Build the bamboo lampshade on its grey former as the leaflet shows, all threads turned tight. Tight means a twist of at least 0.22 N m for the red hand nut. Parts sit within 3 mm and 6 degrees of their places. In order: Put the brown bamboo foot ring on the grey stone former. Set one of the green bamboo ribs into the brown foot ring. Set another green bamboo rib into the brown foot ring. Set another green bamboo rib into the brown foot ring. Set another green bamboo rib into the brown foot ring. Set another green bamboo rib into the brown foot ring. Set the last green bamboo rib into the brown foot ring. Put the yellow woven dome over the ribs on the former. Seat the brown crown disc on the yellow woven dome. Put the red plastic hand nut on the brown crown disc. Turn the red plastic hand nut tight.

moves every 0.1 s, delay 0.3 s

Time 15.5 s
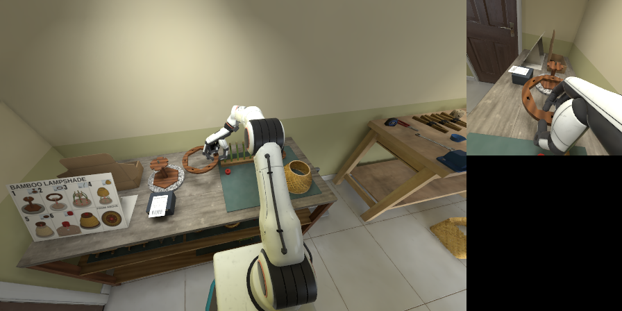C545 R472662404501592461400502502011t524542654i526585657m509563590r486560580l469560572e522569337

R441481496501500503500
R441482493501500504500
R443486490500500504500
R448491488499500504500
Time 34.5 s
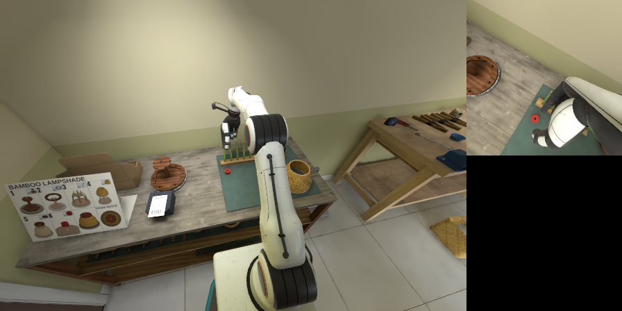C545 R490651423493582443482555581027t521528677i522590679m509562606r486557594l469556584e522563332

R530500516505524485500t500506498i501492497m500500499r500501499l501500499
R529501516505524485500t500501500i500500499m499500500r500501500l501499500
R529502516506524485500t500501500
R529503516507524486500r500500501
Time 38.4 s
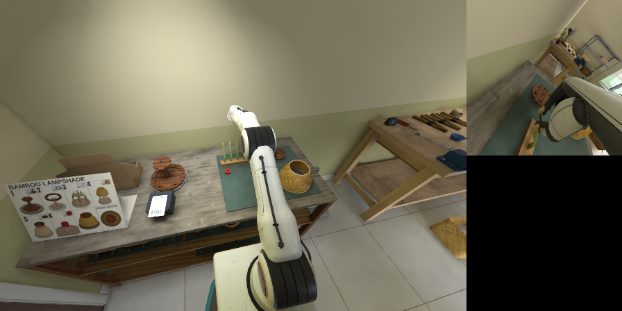C545 R540673449507600494598494521005t522547677i522585678m509562606r486557594l470555585e520580343

Rt501503499i501496499m500499499r500500499
Rt501507498i501493497m500499496r500500497l500501497
Rt501511496i501491496m500499495r500500496l501500496
R500498499m500500495r500500496l501501496
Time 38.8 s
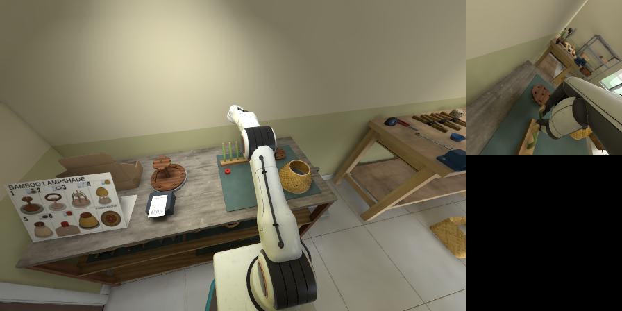C545 R540673449507600494598494521000t521551677i523581679m509562606r486557594l470555585e520580343

R500492499t501511497i502490497m500500495r500500496l501501496
R500486500m500500495r500500496l501501496
R500482500m500500496r500501496
R499481498499499501500m500500496r500501496l500501497
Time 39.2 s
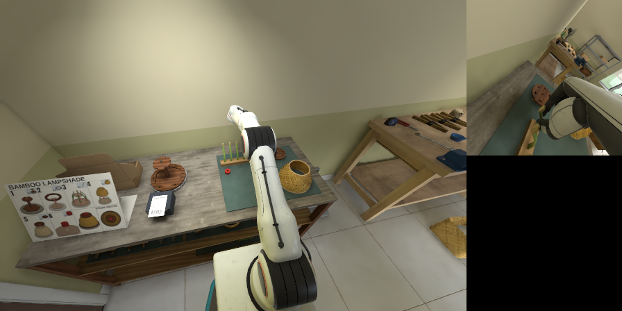C545 R540673449507600494598494521000t521552676i523580678m509562601r486557590l470556581e520580343

R491479494495494502500m500500496r499501496l500501497
R481479489491488503500
R470483485488482505500m500501496r499501497l500501497
R464486483486478506500
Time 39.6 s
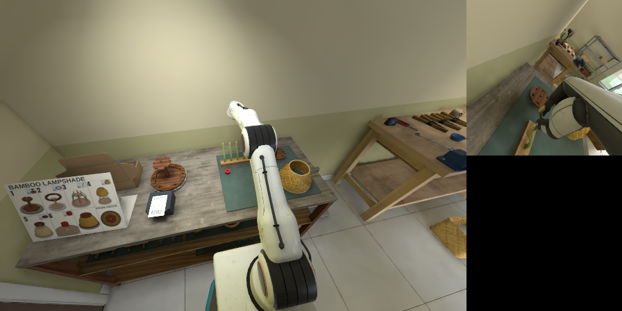C545 R540666449507600493598495521000t521552677i523581678m509562595r487558585l470557577e520578342

R461489484486476506500
R460490486488476507500m500501498r500502498l500501499
R458491487489474508500
R457493488491474508500
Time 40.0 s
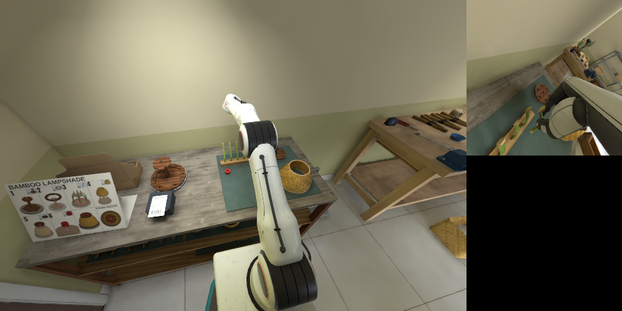C545 R527659442504597478589506546000t521552677i523581678m509563591r486558581l469558573e518572338

R455494490494474508500
R452495492495473509500
R450495495497474509500
R447497496498473510500
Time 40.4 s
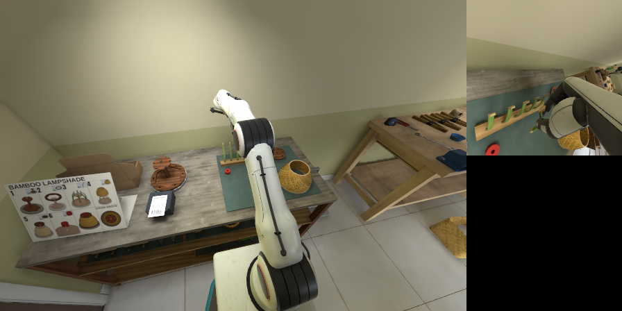C545 R509655436507593463564524573000t521552677i523581678m510564589r486560580l469560572e514568334

R445498496500474511500
R443499497501474511500
R441499497502474512500
R441501497502474513500
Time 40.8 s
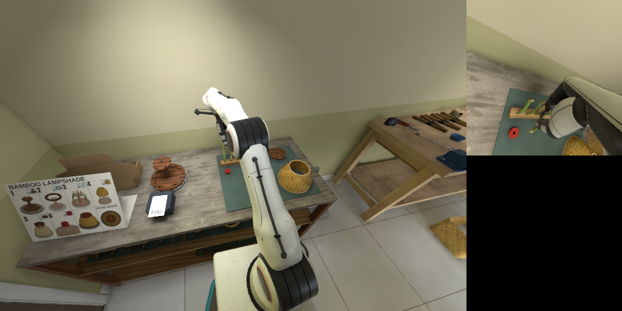C545 R487654433513591461525535590000t521552677i523581678m510564589r486560579l469560572e509566331

R441501495503474513500
R441501494504475513500
R444501492504475513500
R446502490504475513500
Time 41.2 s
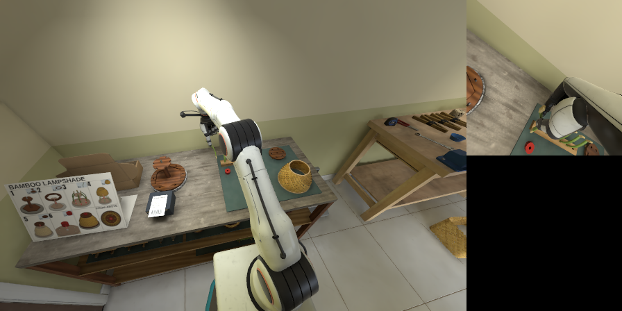C545 R461654432514593467481535592000t521552677i523581678m510564589r486560579l469560572e504567330

R448502489505475512500
R450503487505474512500
R454502486506475513500
R458503485507476513500
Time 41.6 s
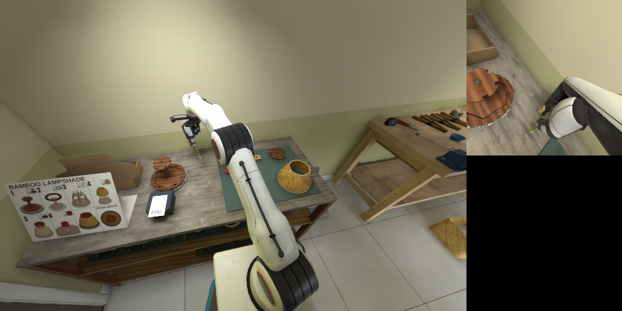C545 R435655430511597477441525577000t521552677i523581678m510564589r486560579l469560572e499571331

R464503485507478511500
R470507486506481510500
R481512488504488507500
R492515491501495504500
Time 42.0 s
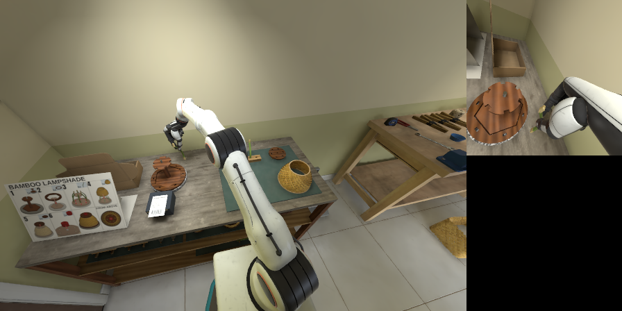C545 R414656424503599489413508548000t521552677i523581678m510564589r486560579l469560572e495575331

R498510495
hold
hold
hold
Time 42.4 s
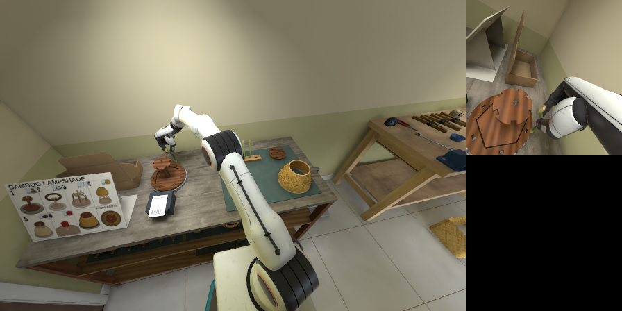C545 R404661419496600496405497530000t521552677i523581678m510564589r486560579l469560572e493577331

Rt503510497r499501500
hold
R502499500
hold
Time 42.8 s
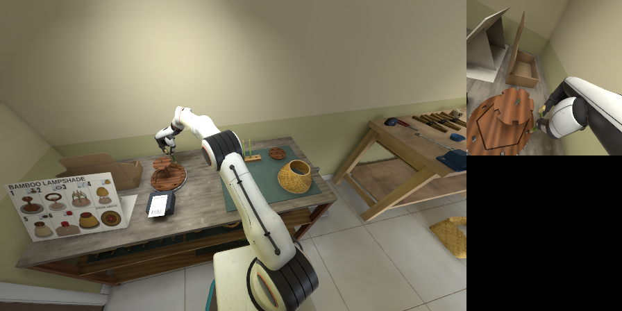C545 R403662419495600495405497530000t521552677i523581678m510564589r486560579l469560572e493577331

hold
hold
Rt501510497l501500502
hold
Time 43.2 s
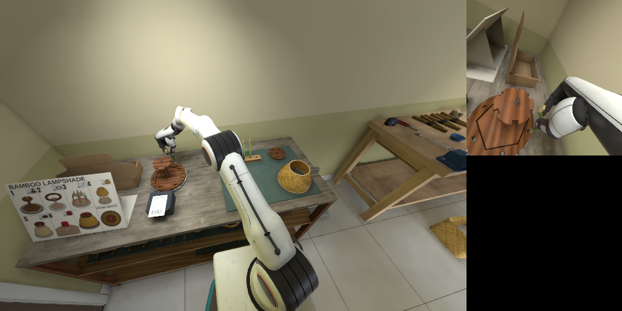C545 R404662419495600495405497530000t522552677i523581678m510564589r485561580l469560572e493578332

Rr500501499
Rl501499501
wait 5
R502501496502500501500
R503504494503501501500
R502505493502501501500
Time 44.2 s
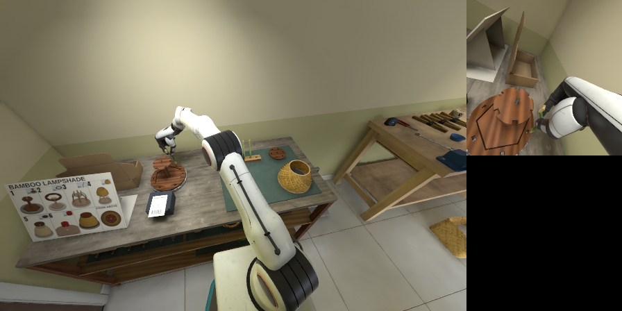C545 R403662419495600495405497530000t522552677i523581678m510564589r485561580l469559574e493578332

R502505494502501501500
R502504496
R501502499
R500503501
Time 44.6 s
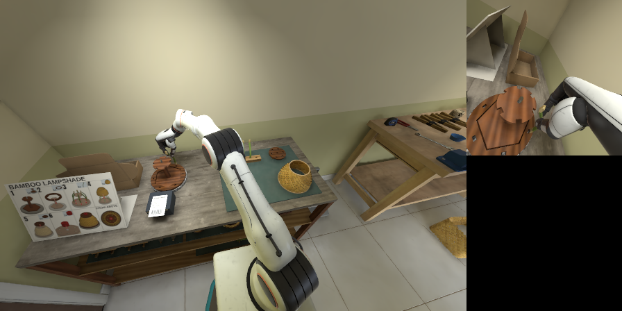C545 R404664418494600498405495531000t522552677i523581678m510564589r485561580l469559574e493574330

R500503500
R501502500
R501502500
R501502500
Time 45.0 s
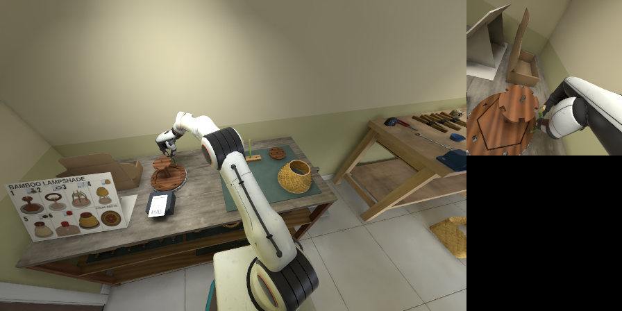C545 R404666417493600499405494531000t522552677i523581678m510564589r485561580l469559574e493574329

R501502499
hold
hold
hold
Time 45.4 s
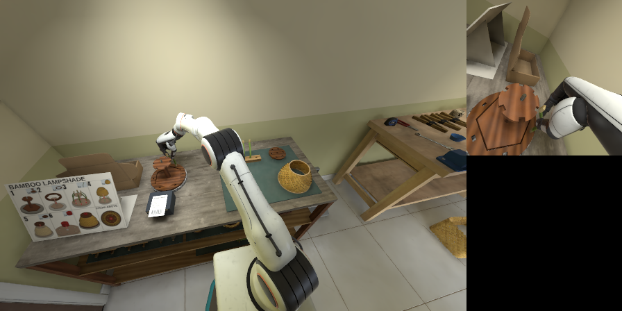C545 R403668418493600499405494531000t522552677i523581678m510564589r485561580l469559574e493575330

R501500498501500500500
R500502498
R499503497502500499500
R499502497503500498500
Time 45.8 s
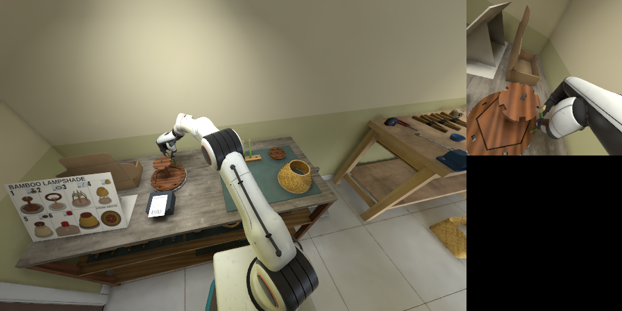C545 R403669418493600499405494531000t522552677i523581678m510564589r485561580l469559574e493575330

R501501496503500500500
R503500495502500502500
R502501496502500501500
R499501497501499499500
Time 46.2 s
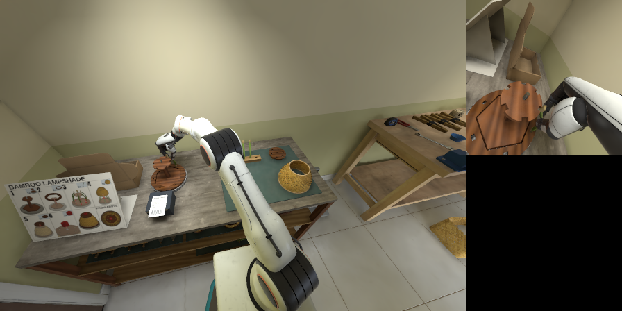C545 R403670417494600503405494531000t522553677i523581678m510564589r485561580l469559574e493573328

R499500497
R500501496500500499500
hold
hold
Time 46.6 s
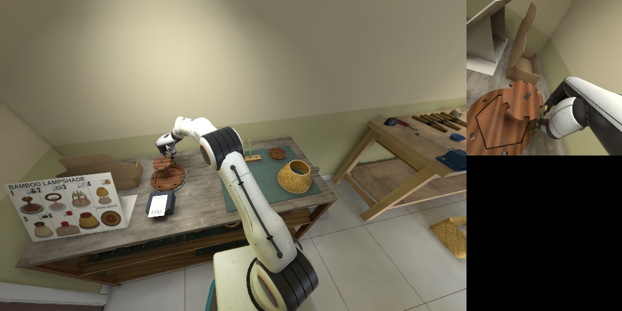C545 R403670417494600505405493531000t521553676i523581679m510564589r485561580l469559574e493572328

hold
Rt501505499i501495499l500499500
Rt501500500i500499500r500500499l500500501
Rt500499500i500501500r500500499l500501500
R501500498t501499500i500502500r500500501l501501500
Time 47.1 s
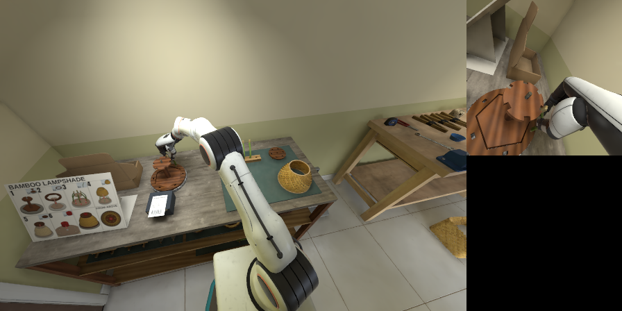C545 R403671416495600505405494531000t521553676i523581679m510564589r485561580l469559574e492572327

Rt500498500r500500501l501500500
Rt500497500i499503500r499500500
Rt500497500i499504500m500499502r500499502l501499501
Rm500500503r500498506l500500504
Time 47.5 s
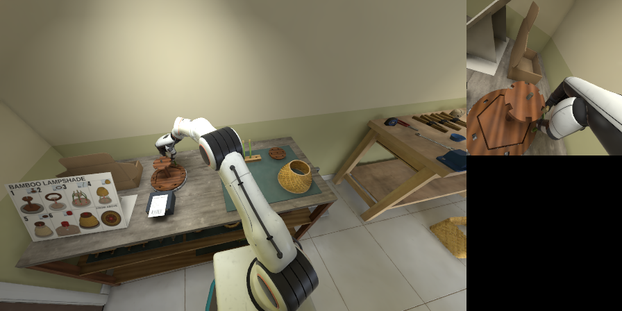C545 R403671416495600505405494531001t521551677i523582679m510564589r486561580l468559574e492572327

Ri500501500m499498510r500498505l501498507
Ri500500499m499499506r501496506l501499505
Rm499499510r500497505
Rm500500507r500498505l500500502
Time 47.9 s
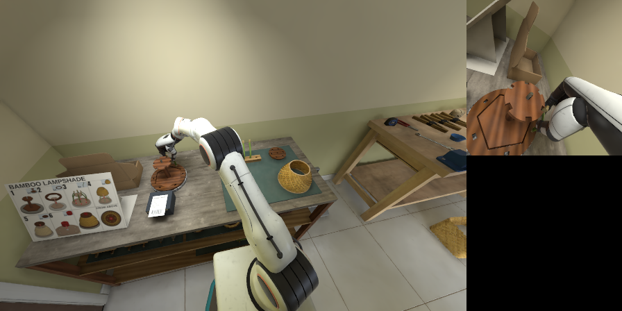C545 R403671416495600505405494531006t521548677i522586679m510563591r486559584l469558577e492572327

R502498501499500501500m500500507l500500502
R503498505496500502500r500500503l500500502
R504498506495500503500r500501502l501499502
R504499502497500503500r500501502
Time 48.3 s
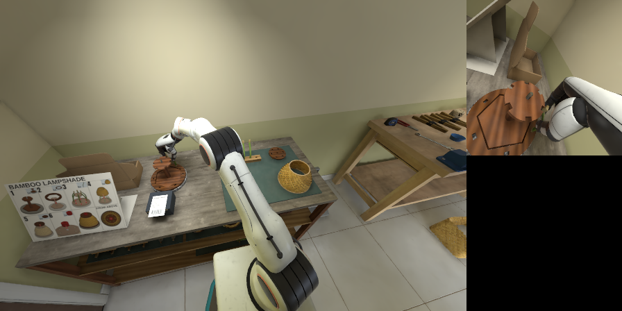C545 R403671416495600505405494531005t521548677i523586678m509562602r486556590l469557581e492572327

R503498498500500502500
R503499496503500502500l501499501
R503499495504500502500
R503499495503500502500
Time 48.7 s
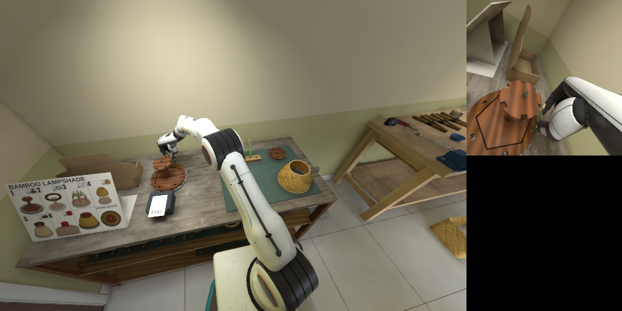C545 R404671417491600499405492531005t521548677i523586678m509562605r486557593l470556584e494574330

R503499495503500501500
R503500496503500500500
R501499497
R499499498501500499500i499499500
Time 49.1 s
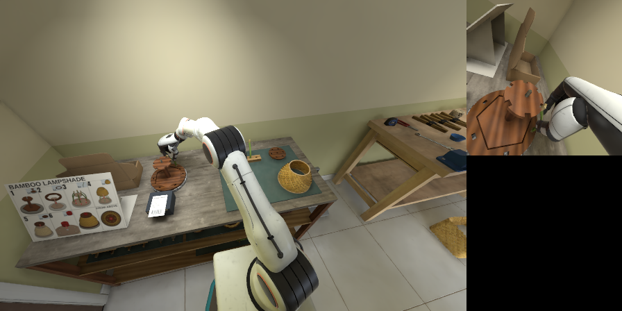C545 R404671416489599504406488531005t521548677i523586678m509562605r486557594l470555585e495571328

R499499498501500498500
R498498499500500497500
hold
hold
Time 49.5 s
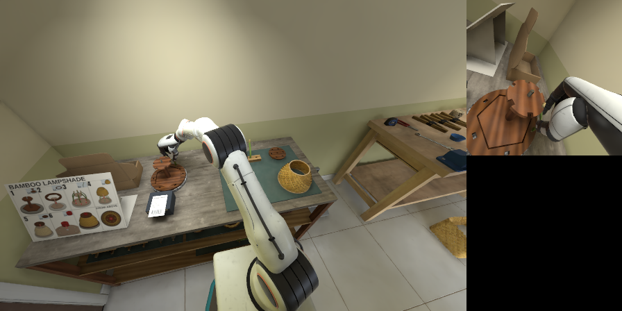C545 R404671415489599507405488530005t521548677i522586678m509562605r486557594l470555585e495569327

hold
hold
R502484498
R505470498500501500500
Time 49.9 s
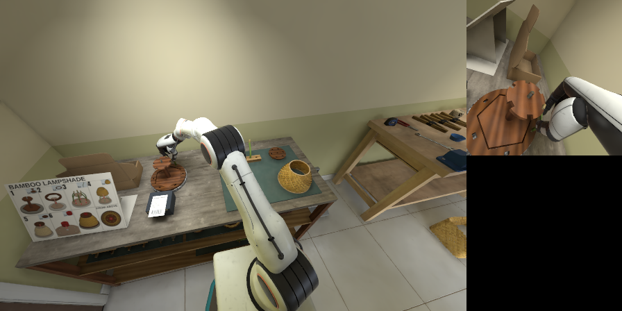C545 R404671415492599507405490530005t521548677i522586678m509562605r486557594l470555585e494570327

R516464504497507499500
R528471510494514497500
R538481516492520496500
R544490519490524495500
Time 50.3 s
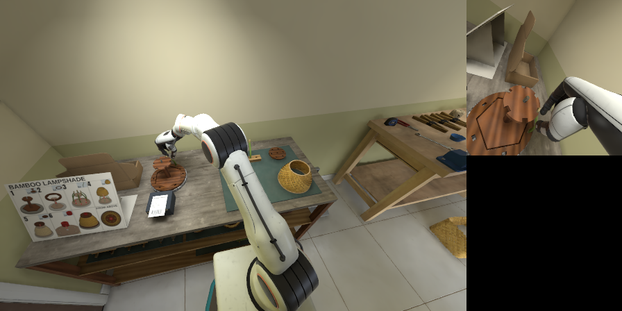C545 R407661416493600505407491535005t521548677i522586678m509562605r486557594l470555585e496565324

R547494520491526494500
R548494520492527494500
R548494519493528494500
R548495518495527494500
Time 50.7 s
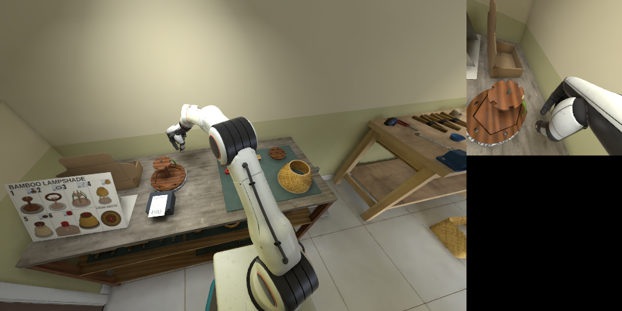C545 R422656422498600495421501561005t521548677i522586678m509562605r486557594l470555585e500561323

R548496517496528494500
R548496516496528494500
R548496515497528493500
R548496514498527493500
